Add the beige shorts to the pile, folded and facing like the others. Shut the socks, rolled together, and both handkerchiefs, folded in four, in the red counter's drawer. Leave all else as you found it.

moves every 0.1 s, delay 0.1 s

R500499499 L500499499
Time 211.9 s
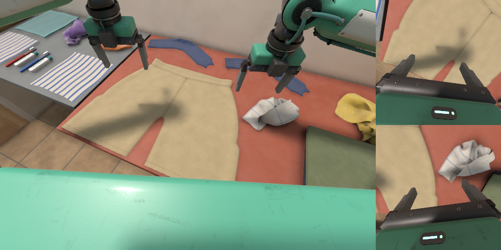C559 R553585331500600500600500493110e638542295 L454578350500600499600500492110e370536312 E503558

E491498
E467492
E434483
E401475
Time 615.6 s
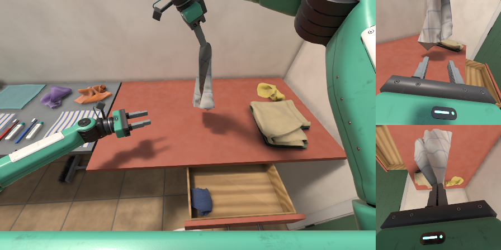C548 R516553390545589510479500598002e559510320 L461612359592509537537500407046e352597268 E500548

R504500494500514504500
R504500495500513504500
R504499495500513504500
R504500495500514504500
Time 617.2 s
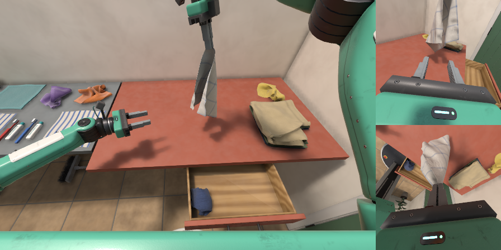C548 R520554384525595482558500581002e566510321 L461612359592509537537500407046e352596268 E500548

R504499494500514500500
R504499494500514500500
R504499495500514500500
R504500495500514500500
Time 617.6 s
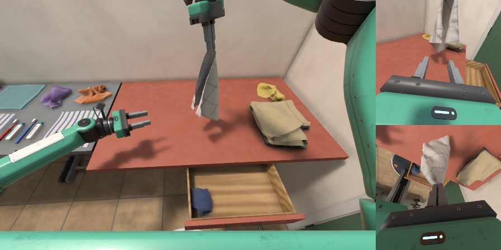C548 R521554382520595478574500567002e568510320 L461613359592509537537500407046e352597268 E500548

R504500494499514500500
R504499494499514499500e500501500
R504499495499514499500
R504499495499514499500
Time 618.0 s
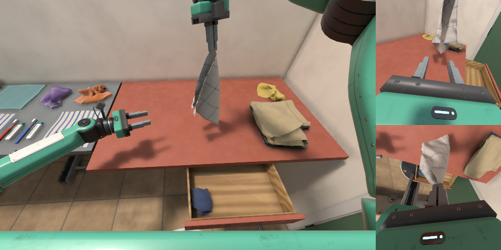C548 R522554380516595474585500553002e570510320 L461613359592509537537500407046e352597267 E500548

R505500495498514500500
R505500494498514500500
R504500494498514499500
R504499494498514499500e501500500
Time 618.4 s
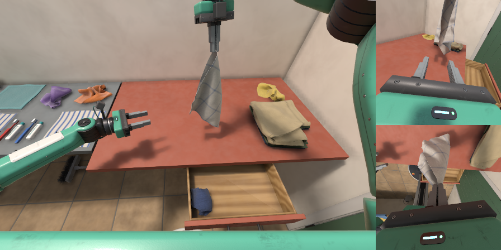C548 R524554378510594468595500531002e573510320 L461612359592509537537500407046e351597267 E500548

R503499495497514500500
R503499495497514500500
R504501495497513500500
R505500495497513500500
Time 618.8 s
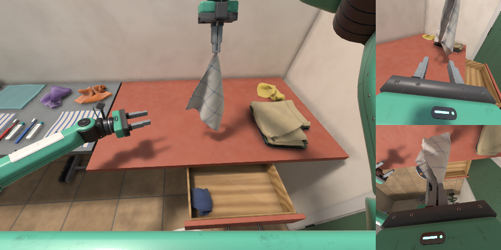C548 R525554377504593463599500510002e575510319 L461612359592509537537500407046e352597268 E500548

R504499494497514500500
R504499495497513500500
R503499495498510501500
R503500496498509501500
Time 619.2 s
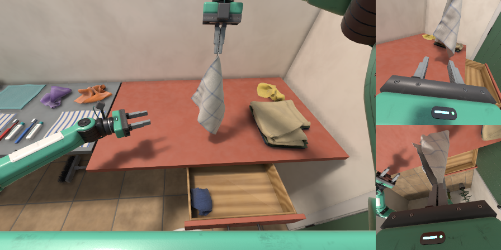C548 R526555375496591459600500491002e579511319 L461612359592509537537500407046e351597268 E500548

R503499496498508500500
R502499497499506500500
R501499498500503500500
R502499498500502500500
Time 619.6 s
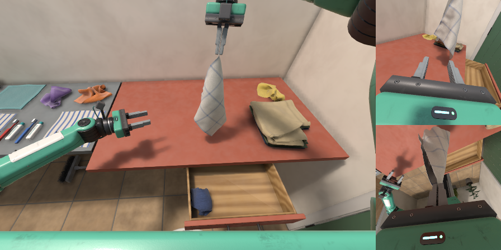C548 R526555374491590457598500479002e582511319 L461612359592509537537500407046e351597267 E500548

hold
hold
hold
hold
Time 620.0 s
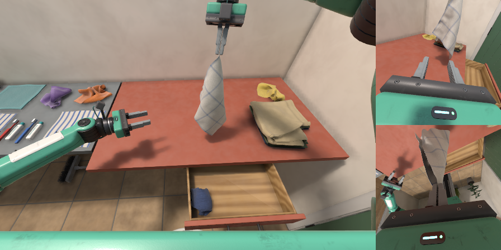C548 R527555374491590457597500477002e583511318 L461612359592509537537500407046e351597267 E500548

hold
hold
hold
hold
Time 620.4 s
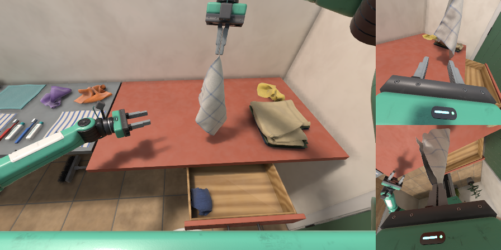C548 R527555374491590457597500477002e583511318 L461612359592509537537500407046e351597267 E500548

hold
hold
hold
hold
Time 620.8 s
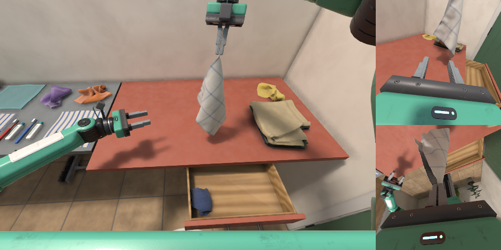C548 R527555374491590457597500477002e583511318 L461612359592509537537500407046e351597267 E500548

hold
hold
hold
hold
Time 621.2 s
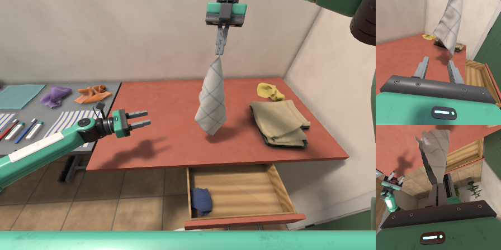C548 R527555374491590457597500477002e583511318 L461612359592509537537500407046e351597267 E500548

hold
hold
hold
hold
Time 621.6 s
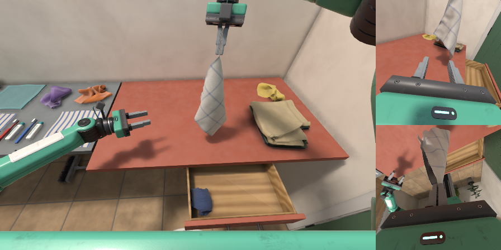C548 R527555374491590457597500477002e583511318 L461612359592509537537500407046e351597267 E500548

hold
hold
hold
hold
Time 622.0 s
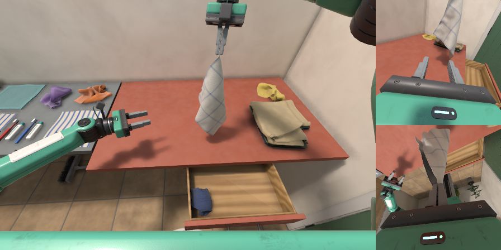C548 R527555374491590457597500477002e583511318 L461612359592509537537500407046e351597267 E500548

hold
hold
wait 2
R501499498500499500500 L502498500500501500500
R501499498500497500500 L502498501500502501500e504505505
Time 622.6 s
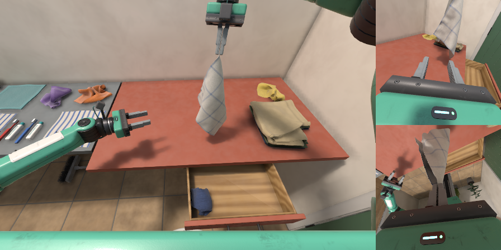C548 R527555374491590457597500478002e583511318 L461612359592509537537500407046e351597267 E500548

R501500499500496501500 L503497502500503501500e505506506
R501500499500495501500 L504497503499505502497e506504510
R501499499500493500500 L506495505499506502500e507502515
R501499498500492500500 L506495507500507503500e508501517
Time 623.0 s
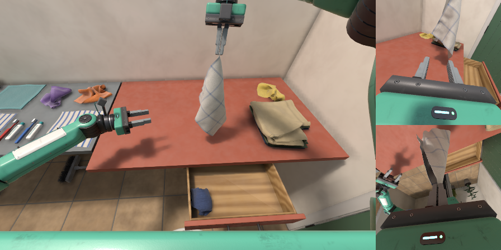C548 R527555374493590457599500484002e582511319 L462612361594511532532500405043e353598270 E500548

R501499498500491500500 L508495508500508503500e510501521
R501499498500489500500 L509494508499509503500
R501500498500489500500 L510494508499510504500
R502499499500489500500 L511494509499510504497
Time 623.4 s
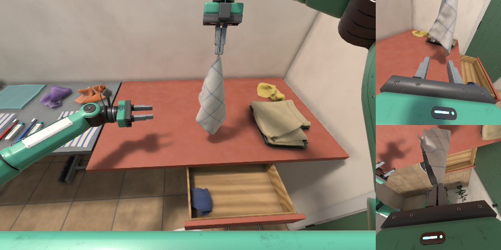C548 R526554374500590456600500499002e579512320 L465609365597515519520500402043e357598278 E500548

R502499499500489500500 L513494509499509504500
R501500498500489500500e488498501 L513493509500509504500
R501499498500489500500 L514494509500510504500
R501498498501489500500e487495499 L515494509500510503500
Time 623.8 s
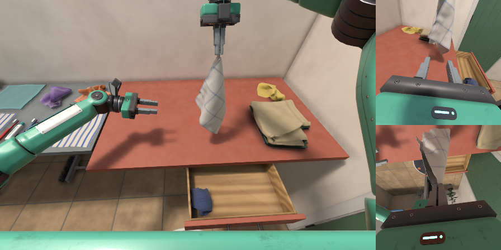C548 R526555374507590456599500515002e576512320 L470607369598521505505500400040e363597288 E500548

R501500498501488500500e487495498 L518494509500510504500
R501499498500489500500 L519494509500509504497
R502499498500489500500e489497500 L520493509501509504500
R502499499500489500500 L520494509501509504500
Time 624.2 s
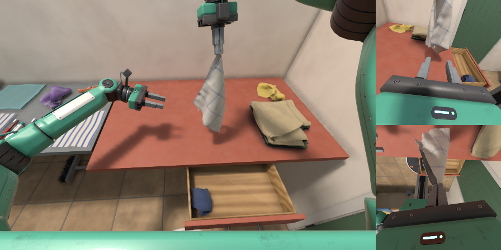C548 R527554374514590458595500532002e572509319 L478605373596526491490500400037e372595300 E500548

R501499498500489500500 L522493509501510503500
R501499498500489500500 L522494509500510503500
R502499499500490500500e492499500 L521495508501508503500
R501499498500491500500 L519495507501507503497
